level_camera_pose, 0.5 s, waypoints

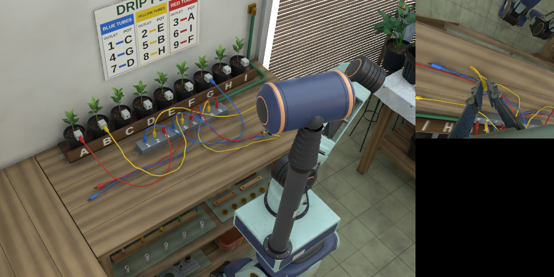R 305 1405 1343, -30 94 16, -34 5 -94, 13. Base. Camera 1486, 3 73 68, 100 -4 0
R576851586470594516466505406013 B500500500

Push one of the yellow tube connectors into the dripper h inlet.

R581843613474594522451506413006
